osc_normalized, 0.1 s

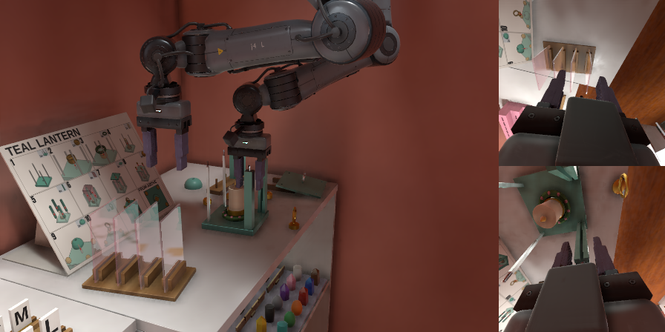R 173 40 134, 0 0 -100, -96 -28 0, 40. L 200 290 245, 0 0 -100, -96 -28 0, 56. Base. Camera -463 950 522, 55 -78 -30, -82 -57 0

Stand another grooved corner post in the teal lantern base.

[0.012, -0.016, 0.147, 0.003, -0.001, -0.021, 0.06, 0.000, 0.000, 0.000, 0.000, 0.000, 0.000, -0.19, 0.000, 0.000, 0.000]
